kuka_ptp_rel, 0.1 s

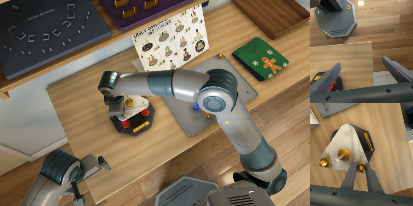R joints 142 -10 -140 76 -19 69 166, 594 76 160, 0 0 -100, -85 53 -1, 27. L joints 152 54 -116 119 -48 98 -120, 405 298 241, 0 0 -100, 0 100 0, 128. Torso joints 485. Base. Camera 204 151 1054, 36 -22 -91, -55 -84 -1

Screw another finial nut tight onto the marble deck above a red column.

R: PTP_REL {A1 -0.61, A2 0.76, A3 1.37, A4 0.06, A5 -1.72, A6 0.33, A7 -4.65}
R: GRIP(0.0)
